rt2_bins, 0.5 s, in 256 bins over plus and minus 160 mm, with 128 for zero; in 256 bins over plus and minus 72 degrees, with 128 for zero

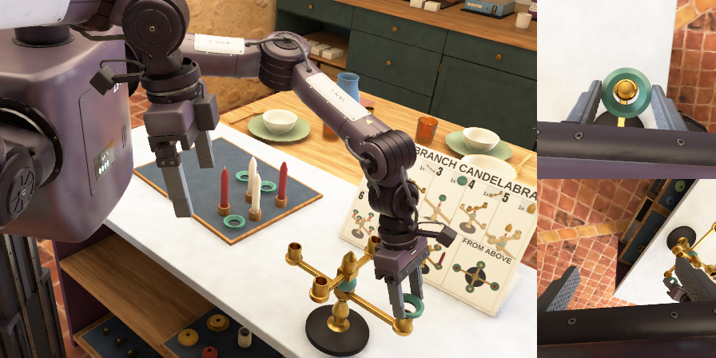R 298 -116 494, 20 0 -98, 0 100 0, 110. L 647 54 182, 28 -19 -94, -56 -83 0, 56. Base. Camera 446 -691 866, -8 85 -52, 99 13 6

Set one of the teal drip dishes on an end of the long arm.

0 128 128 128 128 128 128 0 128 129 128 128 128 128 148 128 128 128
